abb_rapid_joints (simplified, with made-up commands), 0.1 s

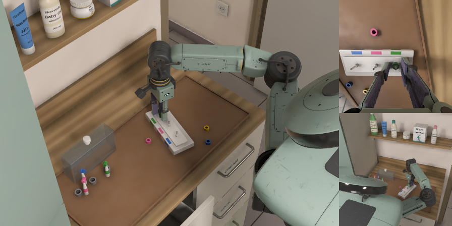R joints 63 110 -84 101 -69 92 -32, 708 -86 60, 0 0 -100, 95 -32 0, 28. Torso joints 618. Base. Camera -41 720 1260, 45 -51 -74, -75 -66 0
MoveAbsJ [63.3,109.9,-84.4,101.1,-69.4,91.7,-32.3], v10, fine, tool0;
g_MoveTo 28.1;
Set_torso [617.9];
Set_base [0.0,0.0,0.0];

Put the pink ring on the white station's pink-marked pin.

MoveAbsJ [63.3,110.5,-83.7,100.6,-68.8,92.4,-32.5], v30, fine, tool0;
Set_base [-0.1,-0.1,0.0];
